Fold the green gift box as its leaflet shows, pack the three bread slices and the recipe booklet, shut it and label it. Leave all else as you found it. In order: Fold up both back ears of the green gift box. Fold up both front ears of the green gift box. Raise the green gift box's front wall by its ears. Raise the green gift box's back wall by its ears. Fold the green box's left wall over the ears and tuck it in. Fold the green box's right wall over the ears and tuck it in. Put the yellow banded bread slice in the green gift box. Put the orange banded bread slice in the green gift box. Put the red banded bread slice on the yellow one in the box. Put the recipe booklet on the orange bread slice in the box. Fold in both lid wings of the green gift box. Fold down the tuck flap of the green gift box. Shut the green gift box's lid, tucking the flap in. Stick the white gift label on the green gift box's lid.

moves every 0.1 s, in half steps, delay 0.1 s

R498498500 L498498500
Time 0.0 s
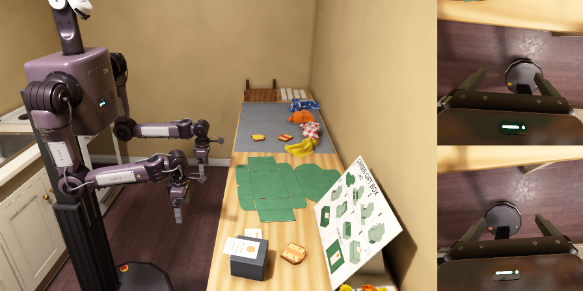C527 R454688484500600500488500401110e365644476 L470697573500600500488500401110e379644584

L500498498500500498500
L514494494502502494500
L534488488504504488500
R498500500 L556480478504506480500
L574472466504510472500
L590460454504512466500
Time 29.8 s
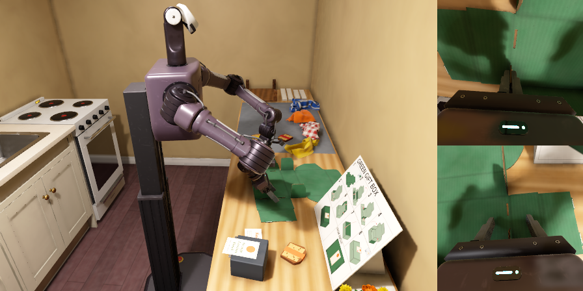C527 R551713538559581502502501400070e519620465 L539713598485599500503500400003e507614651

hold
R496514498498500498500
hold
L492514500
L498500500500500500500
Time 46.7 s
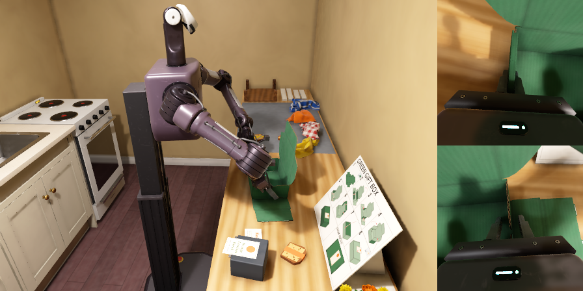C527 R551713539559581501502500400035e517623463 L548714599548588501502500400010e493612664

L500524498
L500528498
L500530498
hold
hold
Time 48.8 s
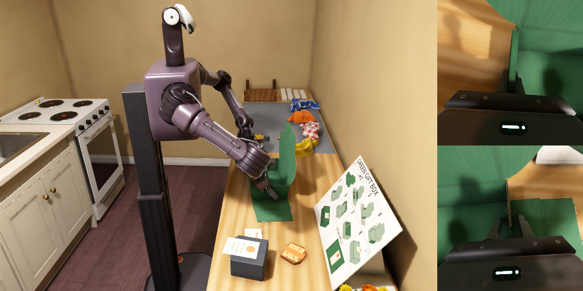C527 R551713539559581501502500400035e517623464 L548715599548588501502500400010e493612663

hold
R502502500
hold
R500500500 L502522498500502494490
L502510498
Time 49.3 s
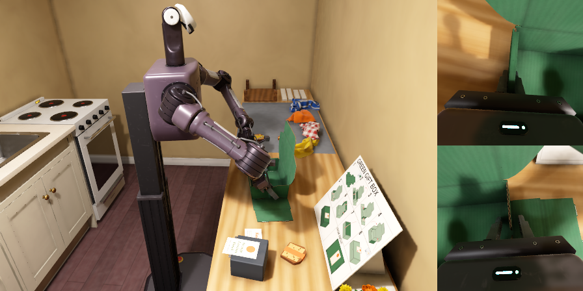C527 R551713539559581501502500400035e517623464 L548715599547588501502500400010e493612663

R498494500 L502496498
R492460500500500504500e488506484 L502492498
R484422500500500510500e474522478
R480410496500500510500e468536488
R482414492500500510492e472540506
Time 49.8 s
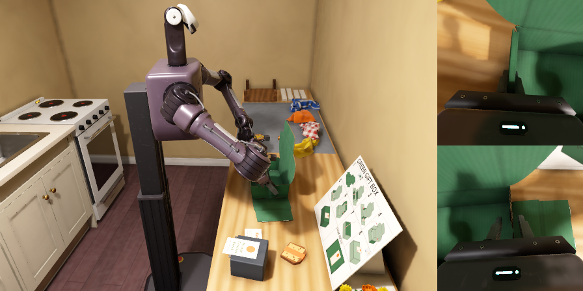C527 R550704540555583501502500400035e514626461 L548714599549587500501500400009e492612664

R490438466506500514500e476510474
R496466434512500516484
R498484412518498518500 L500500498498500498500
R498492408520496518476 L498498496496500498500
R498496408522496518500 L496498498494500500500
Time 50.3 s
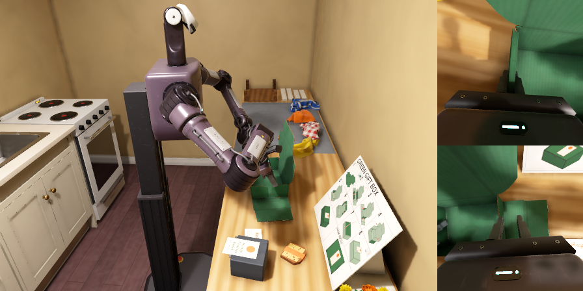C527 R548690528544589509502509400022e504625446 L548714599550587500501499400009e492612664

R500496410522496518495 L498498500490500500500
R500494412522496516500 L500498502486498498500
R500498414520498516495 L498500504484498498500
R500520430520498516500 L498500504482500500500
R498548454520496516500 L498498504484500500500
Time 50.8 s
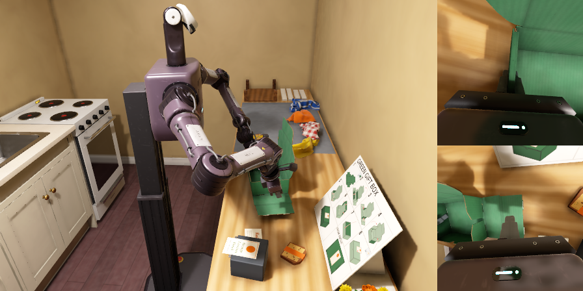C527 R548689503528592529502529404000e484609424 L548714599550586492502490401009e489610666

R498570480518496514500 L500498502488500500500
R498580500518496512500e516528516 L500498500490500498500
R496570534522496506500
R498546566530498502500
R494508568526500500500 L496500500506500500500
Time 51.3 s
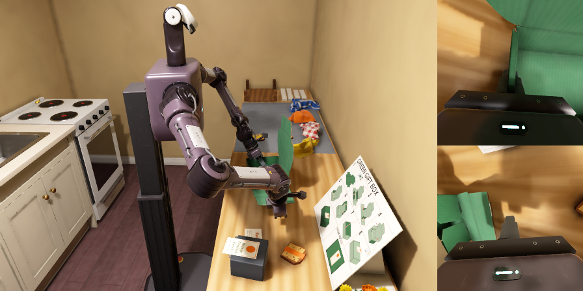C527 R548706499516587547502547412000e483613425 L548714599551585483502480402009e485609668

R496472552514502500500 L496500500512500500500
R496462550506500500500 L498498496516500500500
R496472558502500500515 L498498496518502500500e528506484
R498484562 L500500496518502500500
R498492560496500500535 L500500496518500500500
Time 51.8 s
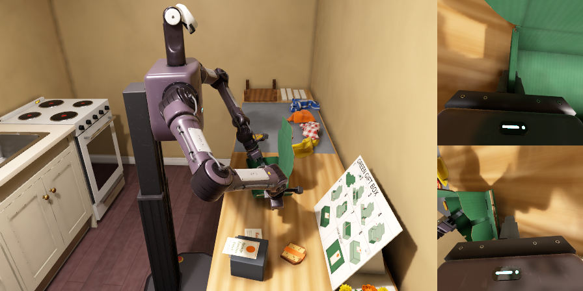C527 R547703516516580558501559419000e486618428 L548714599550586493502491400009e489610666

R496492552488500500500 L498500498512500500500
R496486544482500498540 L496500500506500500500
R496474534480500498539 L498498500
R496464526480500500500 L498498498
R498464528486502496500e534496522
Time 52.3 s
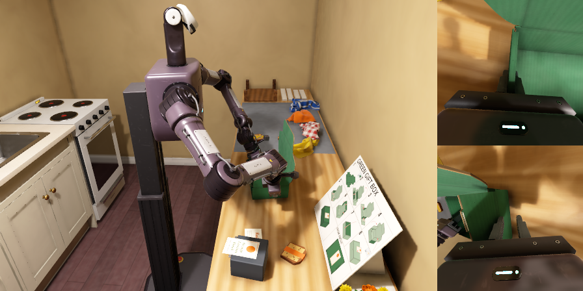C527 R547699529516586548501549413034e494622435 L548714598550587500501499400009e492611664

R498472532492504490500
R498492544494506486500
R498510558494506484500
R500518552492506482500
R502524530484508480495
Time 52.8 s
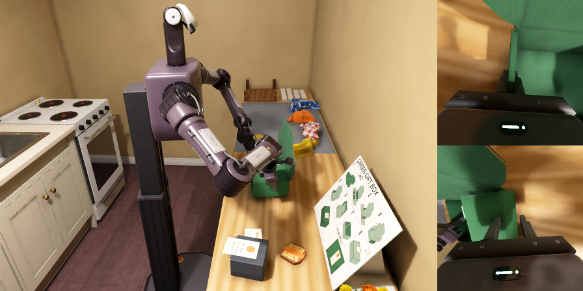C527 R548695538527589538502539408043e500625442 L548714600549587500502499400009e492611664

R502532510476508478500
R500542502472504480491
R500550496468502486500
R498568490464502494500e524526560
R500584488466502496500
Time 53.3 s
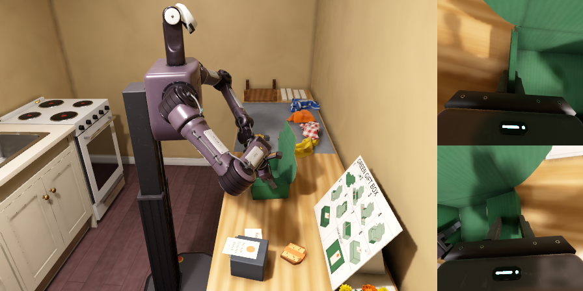C527 R549700543545587518502519402037e504631453 L547715600547588502503501400009e493612663

R506502500500500500500 L504502500500500500500
hold
R504504500498500500500
hold
hold
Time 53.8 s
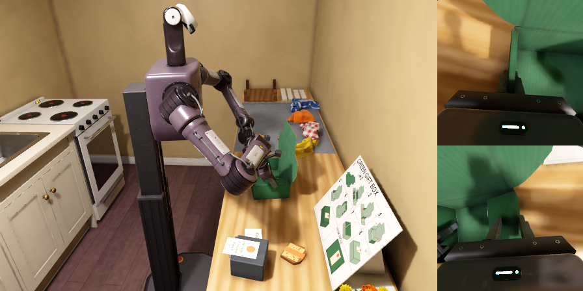C527 R550699544547587516502517401037e505632454 L548715600547588502504501400009e493612663

R498502498512498506506
R498500498526496512512 L498502498
R500498498530496512500e482474454
R500496498530496510513
R500494496526498506500
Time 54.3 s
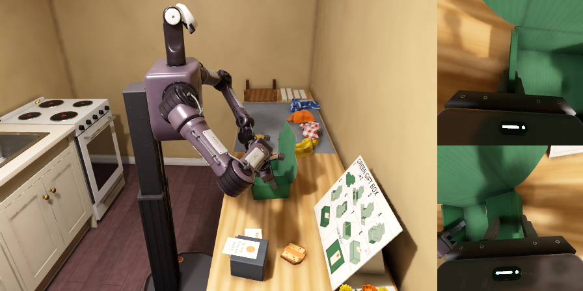C527 R550699544541586530503531405049e502629447 L548715600547588502503500400009e493612663

R498496496522498504500
R498498498514498502500
hold
hold
R498500500498500500492
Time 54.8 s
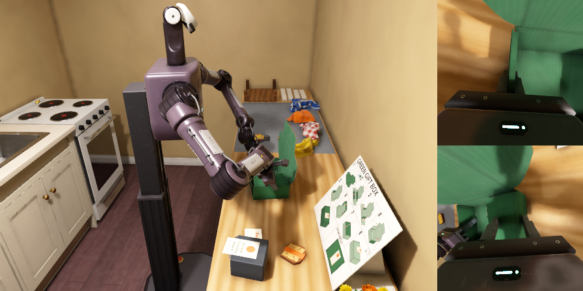C527 R550698543537582544503546412052e497626441 L548715600547589502503500400009e493612663

R498506498488502498500
R496510496478502496488
R496512496476502496500
R496510500480500496500
R494512498482500496497
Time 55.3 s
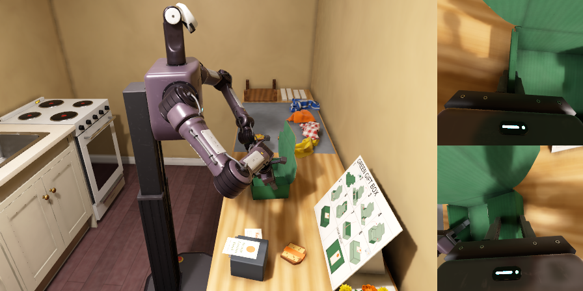C527 R550700543540586533503535406040e500628445 L548715600546589502503500400009e493611663

R494512496484502498500
R494514498488500498500
R496514498490500498497
R496514496488500498500e514504520
R496512498488500498500
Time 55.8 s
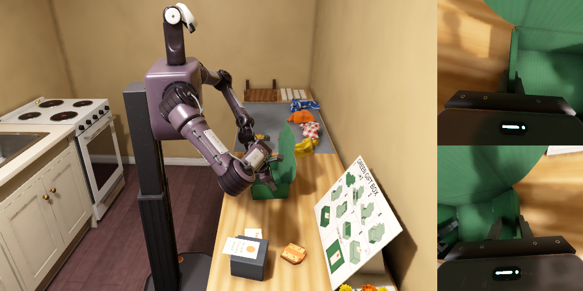C527 R549703543542588521503522403035e503630451 L547715600546589502503500400009e493612663

R498508498
hold
hold
R498502498500500500503
hold
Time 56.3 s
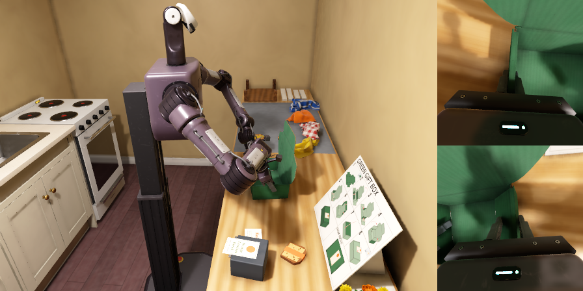C527 R549704542543589517503517402035e505631453 L547715600546589502503500400009e493612663

hold
R498520498488500500500
R498538498476500496500
R502542500476500490497
R504536498482502488500
R504522496490502492500
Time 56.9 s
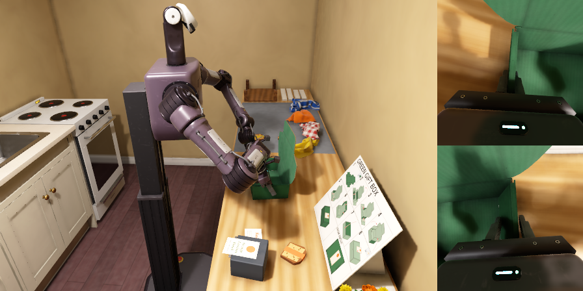C527 R549711543546588505504504400038e507634460 L547715600546589501503500400009e493612663

R500508496496500498487
R500500492
R498498490500500500490
R498500486498500500490
R498500486496500500490
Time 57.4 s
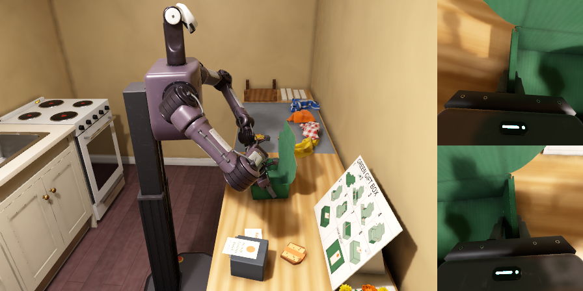C527 R549713542549587502503501400025e507634461 L548715600546589501503500400009e493612663

R500500488496500498490
hold
hold
R500502496496500500492
R500502496498500500492
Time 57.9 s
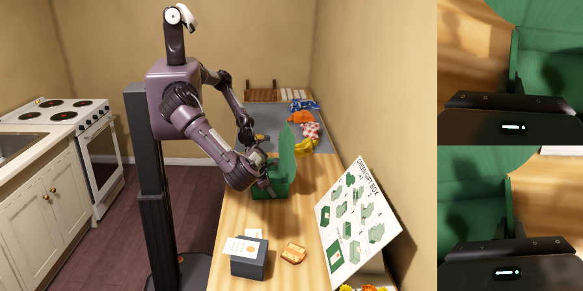C527 R549713540550587502503501400015e507633460 L547715600546589501503500400009e493612663

R498502500498500500495
R498502500498500500495
hold
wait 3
R498508500500500500507 L500502498500500494507
R500514498 L500502498500500490500
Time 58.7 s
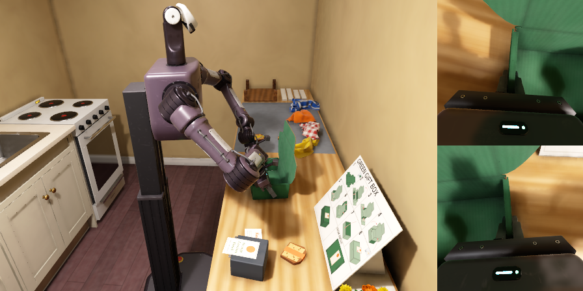C527 R549713540550587501503499400009e507633460 L547715600546589502503500400009e493612663

R500520498e510496508 L500506498
R498524498e510496508 L502510498
R500524496498500500507 L502514498
R500524496 L500516498
R500524498500500498500 L500518498500502494507
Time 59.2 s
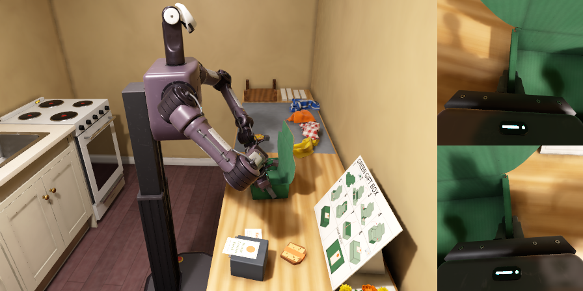C527 R549714540549587501503499400010e508633461 L547715600547588502503500400010e493612663

R502524498 L500520498
R502524498
R502526498 L500522498
hold
hold
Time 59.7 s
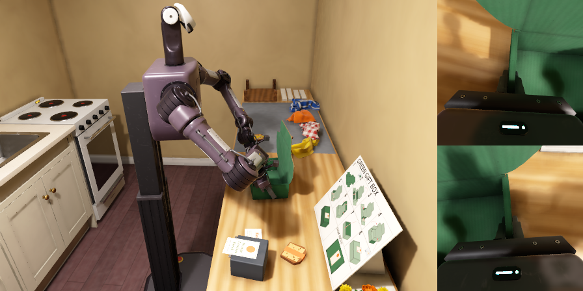C527 R549715540548588501503500400010e508633461 L547715600548588502503500400010e493612663

L500524498
R502526498
hold
hold
hold
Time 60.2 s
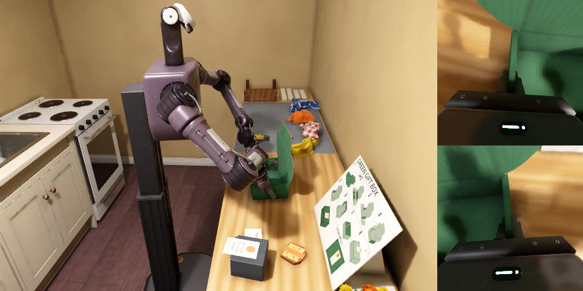C527 R549715540548588501503500400009e508633461 L547715600547588502503500400010e493612663

hold
hold
R502510498 L500508498
R502498498498500496525 L500496498500502494524
R502496498 L500494498
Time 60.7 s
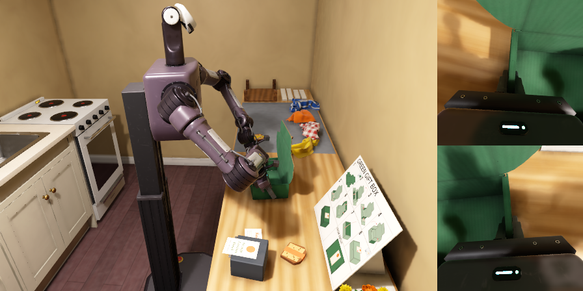C527 R549715540547588501503500400010e507634461 L547715600547588501503500400010e493612663

R502494498500500494500 L500494498
hold
hold
R500500498
R500494498502500500500 L498494498498500498500
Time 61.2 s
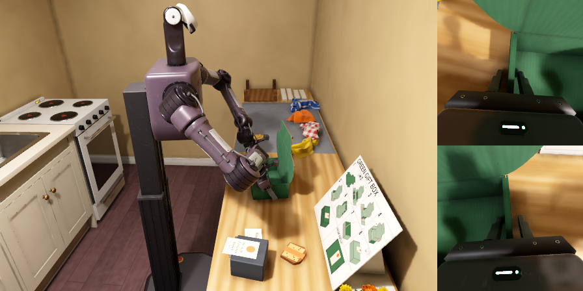C527 R549714540549587501503499400034e507633460 L548714600549587501502500400034e492611664

R496458500510500506500e492498484 L496458498490500506500
R492418502520500514500e482500474 L494416496480500512500
R486400500526498520500e480496470 L486398498474502516500
R484406490526496520505e486486466 L482406504474504518506
R504442460510484516500 L486442534488514516500
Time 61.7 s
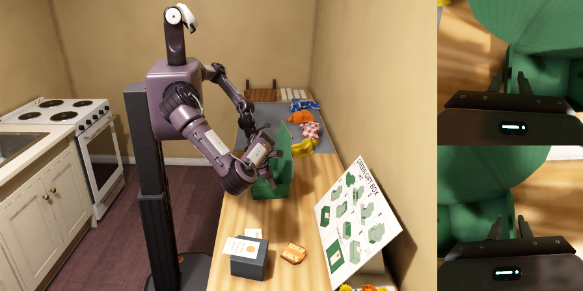C527 R548697540539591515504515401034e504633455 L546696600541590487502485401034e485603670

R526480430494472512510 L494478568502528510512
R536496416488468512500 L500496584508532506500
R538498412486466510515 L498500586510532506516
R536498412486466510500 L496498584512534506500
R534496412486466510505 L494496584512534506506
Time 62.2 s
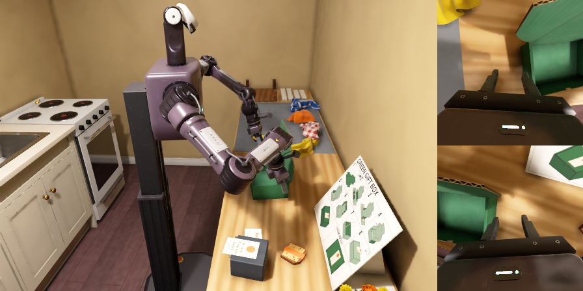C527 R555692520523596517529510405049e503624444 L545692620528594481478487403052e473594676

R534496412486466508500e514452480 L496496584510532506500
R534498412486466508504e520444484 L496498586510532506505
R536498412486466510500e524442490 L496498586512532504500
R534498414486466510506e526446498 L496498584512532504506
R536496412486466508500e526448504 L496498584512534506500
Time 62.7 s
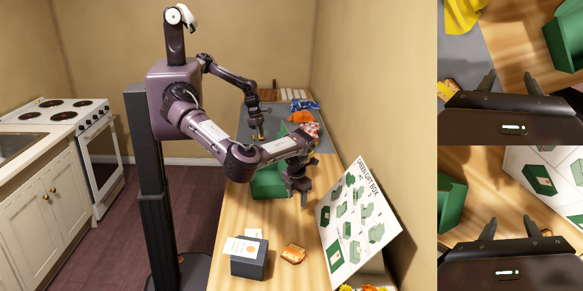C527 R565691496510599510557503418064e506610438 L544691643518597483449494414069e468591677

R536496410486466508505e526462512 L496496586512534506506
R536496410486466510500e530466520 L496496586512532506500
R532496418488468510500e528470522 L494498586512532506506
R520494448492480504500e520480516 L496498586510534504500
L496496586510534504506
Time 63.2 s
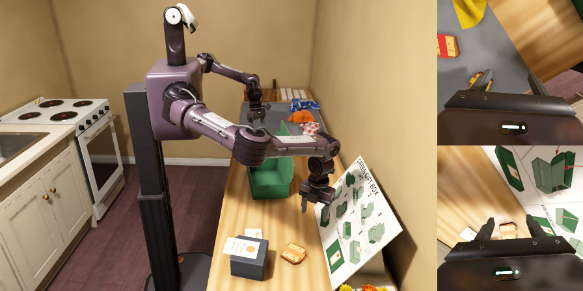C527 R575690473499600500579501439069e513599441 L544690668508599489425499434081e470590677

R496500498 L494496586512532506500
L496496586512532506505
L498496586512534504500
L500496578512532504500e536500490
L498496546508518504500
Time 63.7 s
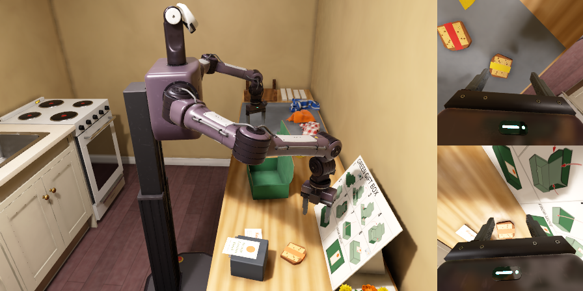C527 R575690473500600499580500440069e513598441 L543690692501600498408500461092e476592675

L498496514
hold
hold
hold
hold
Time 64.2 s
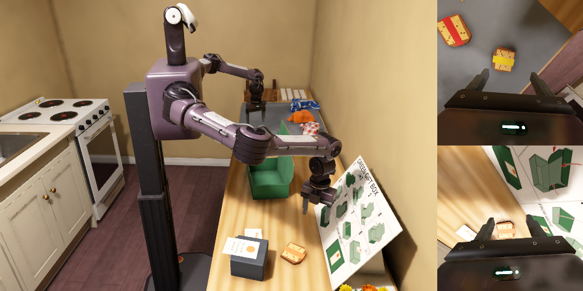C527 R575690472500600499580500440069e513598441 L543690696500600500406500465092e478591675

hold
R496500498
hold
R496498496
hold
hold
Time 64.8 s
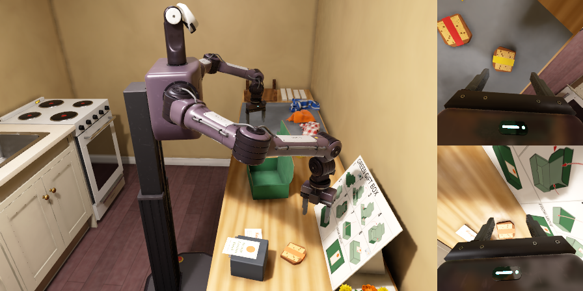C527 R575690472500600499580500440069e513598441 L543690696500600500406500465092e478591675

B497503496
B489513486
B480525473
B473534464
B472535463
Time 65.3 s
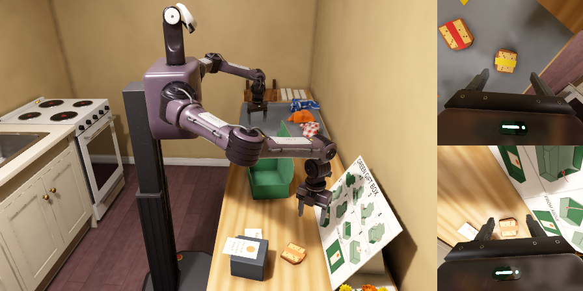C527 R568691471499600500577501437069e504598443 L546689695499600501405499469092e479591678

L494500506 B476530469
B485518480
hold
hold
hold
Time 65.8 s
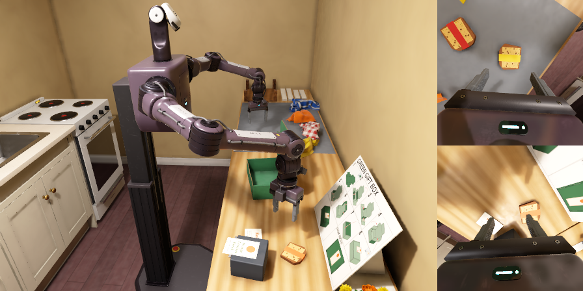C527 R548689475500600499571499430069e483598451 L548690700500600500402500478092e482591687

hold
hold
hold
hold
hold
